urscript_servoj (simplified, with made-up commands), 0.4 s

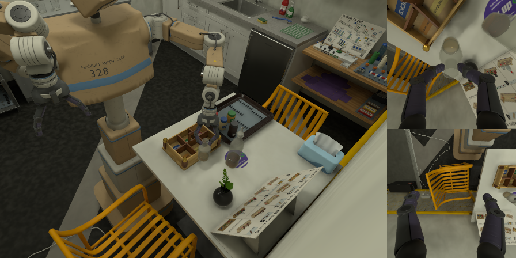R joints 157 29 -131 108 -73 51 66, 336 -279 1406, 0 0 -100, 0 100 0, 126, tips 0 -74 146, 0 74 147. L joints 90 26 -96 77 -68 -2 8, 506 193 1141, 20 -17 -96, 68 73 1, 22, tips 0 19 146, 0 -20 146. Torso joints 750. Base. Camera 976 -337 1947, -50 48 -72, 64 77 6
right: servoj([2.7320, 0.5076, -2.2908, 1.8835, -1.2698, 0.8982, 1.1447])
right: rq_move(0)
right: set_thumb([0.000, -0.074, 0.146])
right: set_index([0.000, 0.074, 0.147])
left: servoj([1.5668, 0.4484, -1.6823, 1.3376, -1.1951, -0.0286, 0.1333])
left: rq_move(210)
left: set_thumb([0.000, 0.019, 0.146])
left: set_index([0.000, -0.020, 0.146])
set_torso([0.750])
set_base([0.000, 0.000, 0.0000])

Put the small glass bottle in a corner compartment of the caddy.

right: servoj([2.7347, 0.5024, -2.2931, 1.8754, -1.2733, 0.9035, 1.1376])
left: servoj([1.6356, 0.5155, -1.6776, 1.7637, -1.2566, -0.0863, 0.4841])
left: rq_move(240)
left: set_thumb([0.000, 0.004, 0.140])
left: set_index([0.000, 0.002, 0.137])
set_torso([0.748])
set_base([0.000, 0.000, 0.0001])
